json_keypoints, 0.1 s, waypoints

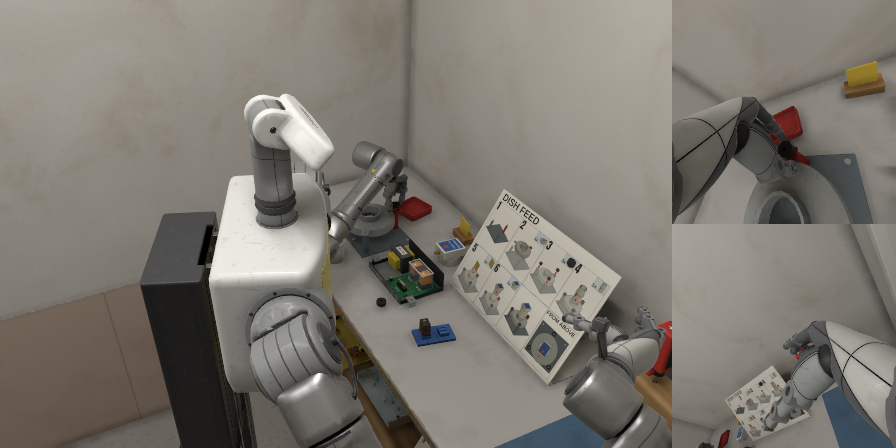R 579 -105 435, -7 97 -24, 99 4 -12, 104, tips 9 -10 133, 25 112 135, 7 113 135, -11 113 131. L 337 813 93, 1 -1 -100, -66 -75 0, 19, tips 15 -26 134, 16 -75 135, 7 -48 74, -11 -44 66. Base. Camera 145 -897 1165, 0 83 -55, 100 -3 -4
{"right": {"points": [586.9, -221.3, 463.8, 517.4, -107.5, 442.7, 640.2, -102.5, 428.2], "thumb": [8.8, -10.0, 133.1], "index": [24.9, 112.2, 134.9], "middle": [6.5, 112.7, 135.3], "ring": [-11.4, 113.1, 131.3]}, "left": {"points": [336.0, 814.7, 212.7, 323.9, 798.6, 92.8, 349.8, 827.9, 92.6], "thumb": [14.6, -26.2, 134.1], "index": [16.3, -75.3, 135.0], "middle": [6.9, -47.7, 73.9], "ring": [-11.1, -44.5, 66.1]}, "base": [0.0, 0.0, 0.000]}

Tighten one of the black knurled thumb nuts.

{"right": {"points": [586.6, -221.5, 463.9, 517.2, -107.6, 442.8, 640.0, -102.6, 428.5]}, "left": {"points": [338.3, 814.1, 212.5, 333.5, 794.4, 92.5, 341.9, 833.4, 92.4], "thumb": [15.0, -26.6, 134.1], "index": [16.3, -75.7, 135.0], "middle": [6.9, -48.4, 76.8], "ring": [-11.1, -43.4, 70.6]}, "base": [0.6, -0.5, 0.000]}
